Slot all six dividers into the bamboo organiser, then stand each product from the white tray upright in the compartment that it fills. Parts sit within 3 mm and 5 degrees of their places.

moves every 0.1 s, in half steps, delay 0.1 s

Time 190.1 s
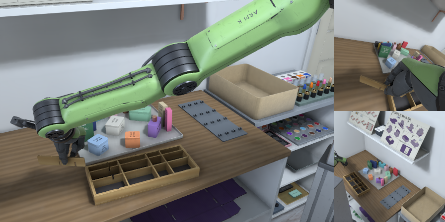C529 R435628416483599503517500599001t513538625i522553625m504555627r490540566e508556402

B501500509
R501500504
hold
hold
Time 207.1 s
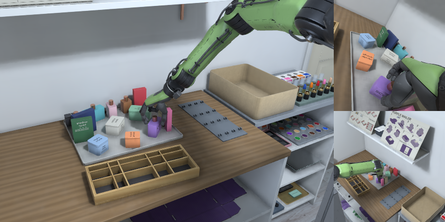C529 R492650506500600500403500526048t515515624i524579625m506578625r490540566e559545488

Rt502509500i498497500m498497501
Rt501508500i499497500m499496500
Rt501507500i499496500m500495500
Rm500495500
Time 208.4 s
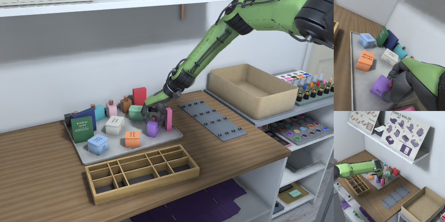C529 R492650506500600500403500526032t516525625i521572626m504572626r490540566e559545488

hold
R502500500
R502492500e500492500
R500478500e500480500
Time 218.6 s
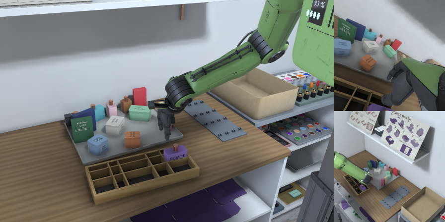C529 R501637470499600500479500598043t514518625i521577626m504576625r490540566e573560465

B528499473
B513499489
R504496499
hold
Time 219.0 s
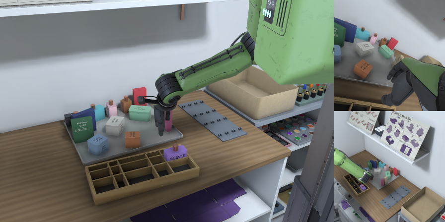C529 R498638475500600500489500599043t514518625i521577626m504576625r490540566e569560463

R502498500500498500500
hold
hold
hold
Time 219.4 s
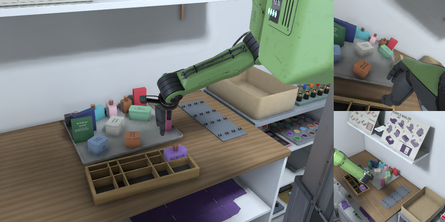C529 R499637475499600500488500599043t514518625i521577626m504576625r490540566e569560463

hold
hold
R486500513502502500500t501492499i502506499m503507500 B500500500
R465502527504504501500t501484499i502514499m503515500
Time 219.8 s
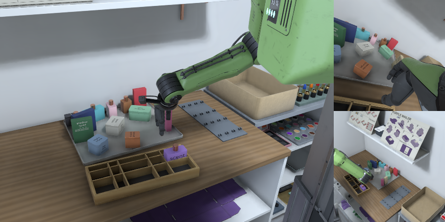C529 R498637475500600500487500599043t514518625i521577626m504576625r490540566e569560463

R440502546506508501500t501479500i502520500m502520500
R425500564508512500500i501515500
R414494572508514500500
R413486574507516503500
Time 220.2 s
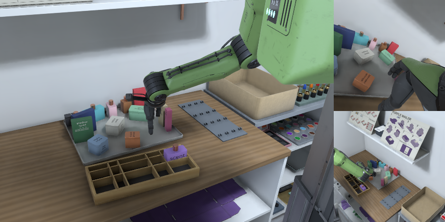C529 R487638484499600504493496600082t515499625i524596626m506595625r490540566e559564462

R416478571504518501500
R421474566502518502500
R426472559500518500500
R433468554496516501500
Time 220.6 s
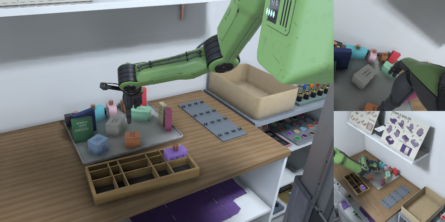C529 R469635499499600506505494600086t515496625i524597625m506597625r490540566e538565459

R441466542494516501500
R453468532494514499500
R467476521494510499500
R478484512496506501500
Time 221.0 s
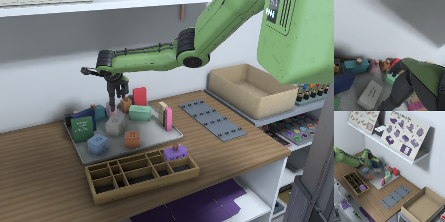C529 R456629508500600502517498599086t515496625i524597625m506597625r490540566e519560457

R491492504
R498496500
hold
hold
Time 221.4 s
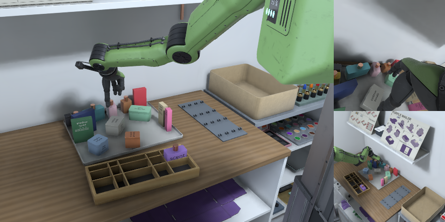C529 R453627509500600500520500598086t515496625i524597625m506597625r490540566e514558456

hold
R500508500e498508500
R500522500e498522500
R500538500e498536498
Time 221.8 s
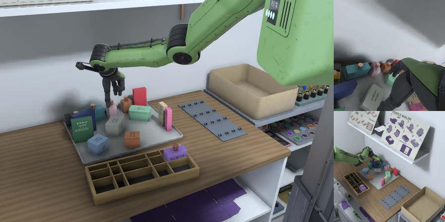C529 R453628509500600500520500598086t515496625i524597625m506597625r490540566e515559456

R498550498e495542497
R498554498e495546497
R500554498e497546496
R500548500e498544498
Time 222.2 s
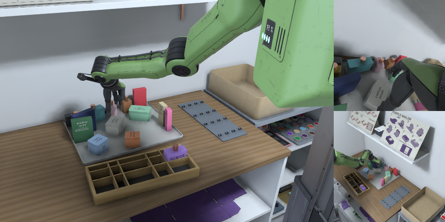C529 R453638509500600500519501598086t515496625i524597625m506597625r490540566e514567456

R500546500e498544500
R500544500e498544500
R500544500e500544500
R500534500e500544502
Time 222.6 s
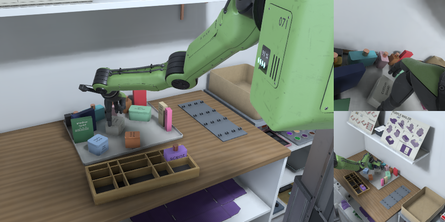C529 R453648509500600500520501598086t515496625i524597625m506597625r490540566e514578456

R500518498e500528502
hold
R500498500
hold
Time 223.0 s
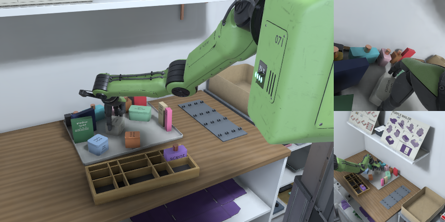C529 R453652509500600500520500598086t515496625i524597625m506597625r490540566e515584456

hold
Ri498499500m499499500
Rt501504500i497495501m498493500
hold
Rt501504500m499494500
Rt501505500i500499500m500496500
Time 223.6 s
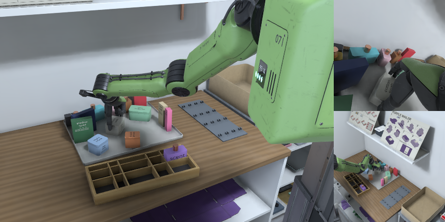C529 R453652509500600500520500598079t516499625i521594626m504592625r490540566e515583456

Rt501505500
Rt501505499m500498500
Rt500505499i500499499m500498500
Rt500505499m499496500
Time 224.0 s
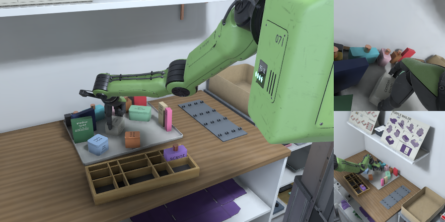C529 R453652509500600500520500598073t517503625i521592626m504590625r490540566e515583456

Rt500508500i500498500
Rt500510500i500497500m499495500
Rt500511501i500496500m500494500
Rt499510501m501494500
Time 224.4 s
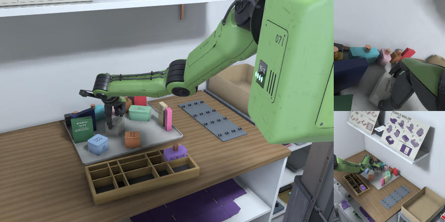C529 R453652509500600500520500598070t517505624i521591626m503590625r490540566e515583456

hold
R500492500e498492498
R500478500e498478498
R500464500e498464500
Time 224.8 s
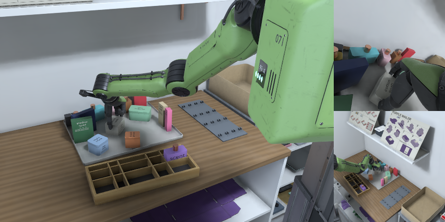C529 R453651509500600500520500598070t517505625i521591625m504590625r490540566e515583456

R502452498e500458500
R502442498e500454502
R502444500e500452502
R500450500498500500500e498454500
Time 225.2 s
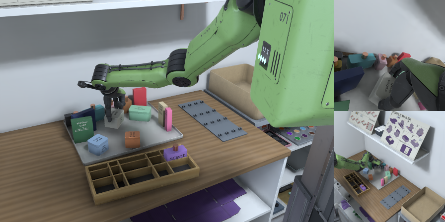C529 R453642509500600501520499598070t517506625i521591625m504590626r490540566e515574456

R500454500e498454500
R500454500e500454500
R502452500e500456500
R502452500e500456500
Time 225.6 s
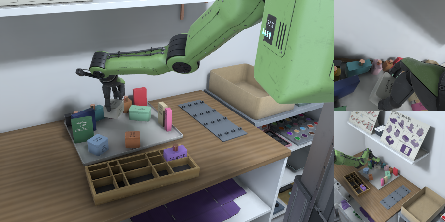C529 R452631509500600500520500598070t517506625i521591625m504590626r490540566e515564457

R502454500e500456500
R502460500e500456498
R500472500e497464496
hold
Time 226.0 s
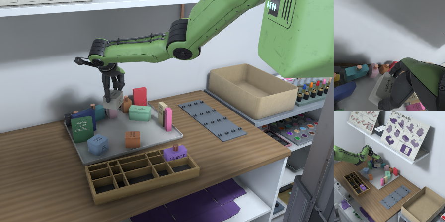C529 R453622509500600500520500598070t517506625i521591625m504590626r490540566e515554456

R500498498
hold
hold
hold
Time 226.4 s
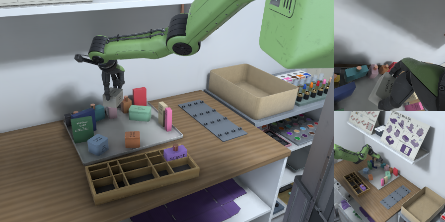C529 R453621509500600500520500598070t517506625i521591625m504590626r490540566e514552456

R503494495502492498500
R505492493506482497500
R511490486509468494500
R516488478511456492500
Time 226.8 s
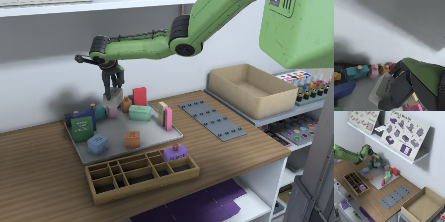C529 R453620508501600502514498599070t517506625i521591625m504590626r490540566e517553457

R521488471512448489500
R524490467513446491500
R528494464513444491500
R527498462511444494500
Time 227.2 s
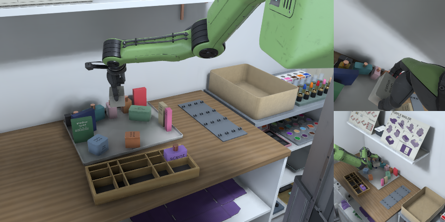C529 R458617504505599512478489597070t517506625i521591625m504590626r490540566e533556462

R528500458509444494500
R530502453507444495500
R531502449505444495500
R534504444503444495500
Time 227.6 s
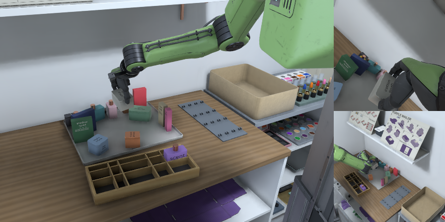C529 R464617496503598521440485579070t517506625i521591625m504590626r490540566e549551469

R537506438501444494500
R540508435498444492500
R544508432496444493500
R548508432496442491500
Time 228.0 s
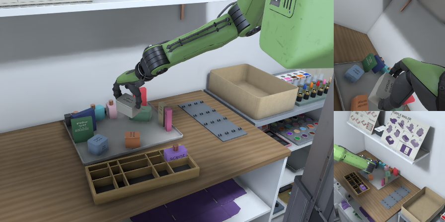C529 R471617484498597523413487547070t517506625i521591625m504590626r490540566e560542476

R554510430496444489500
R558512434494444489500
R567516436492444489500
R577518436492444489500
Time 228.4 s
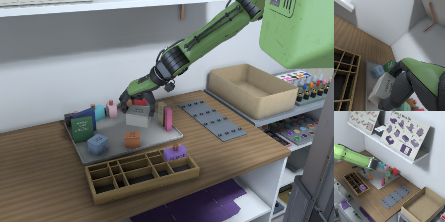C529 R482620469496598519400495508070t517506625i521591625m504590626r490540566e565532481

R589524436490450490500
R600530440488456492500
R601528445487464494500
R594522451487474498500
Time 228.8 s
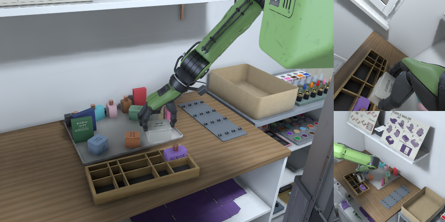C529 R500625455497599511404501471070t517506625i521591625m504590626r490540566e572526482

R572516463490484500500
R548510476492492500500
R524504489
hold
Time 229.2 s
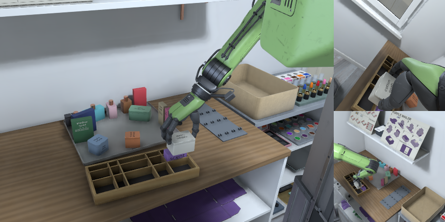C529 R516629447496600504409498458070t517506625i521591625m504590626r490540566e581526478

hold
hold
R500500500
R500510500e496508503
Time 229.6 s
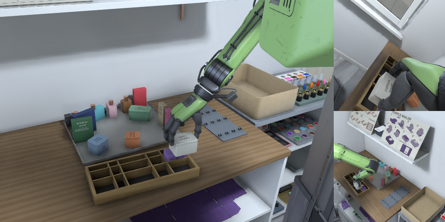C529 R517629447497600503410499457070t517506625i521591625m504590626r490540566e582525478

R500526500e496526503
R498542498e502542498
R498550498e505550495
R498550498e504550497
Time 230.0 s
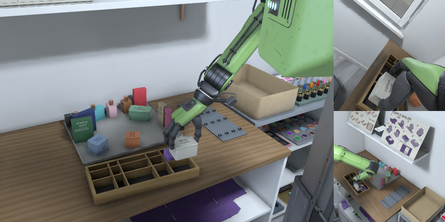C529 R517634447497600503410499457070t517506625i521591625m504590626r490540566e582530478

R500542498e495540505
R500526498e493524505
Re495508505
hold
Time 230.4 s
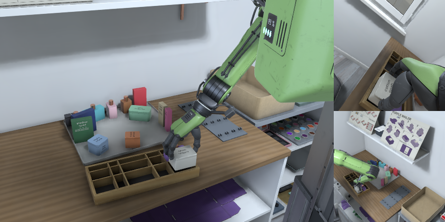C529 R517643447497600503410499457070t517506625i521591625m504590626r490540566e582539479

hold
hold
R500500500
hold
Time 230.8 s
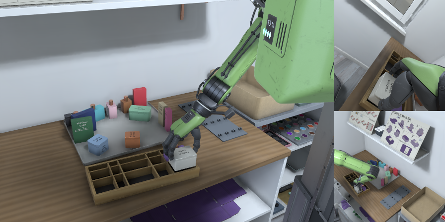C529 R517642447497600503410499457070t517506625i521591625m504590626r490540566e582539479

R498498502
R498496502500498498500
hold
R498500498500500500500
R500500498
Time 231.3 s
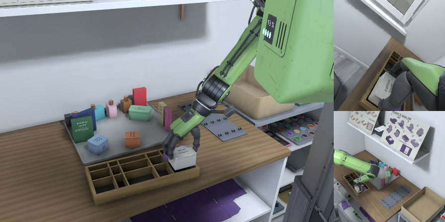C529 R517642447498600503410499457070t517506625i521591625m504590626r490540566e580538479

hold
R500502500
R500512500e498512500
R500520500e496520503
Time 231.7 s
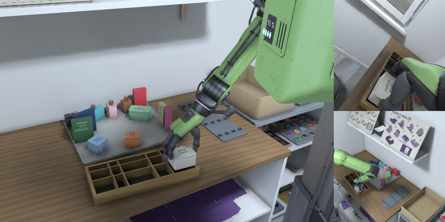C529 R517642447497600503410499457070t517506625i521591625m504590626r490540566e581538479

R500518498e496518503
hold
R500500500
hold
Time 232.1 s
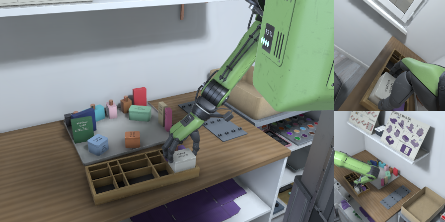C529 R517645447498600503410499457070t517506625i521591625m504590626r490540566e581541479

hold
hold
R500508500e500508500
R500522498e500522500
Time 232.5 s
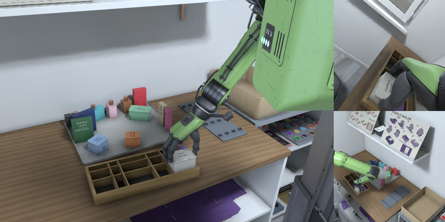C529 R517645447498600503410499457070t517506625i521591625m504590626r490540566e580541479

R500532498e500534500
R500532498e498532500
R500518500e498520500
Re498506500
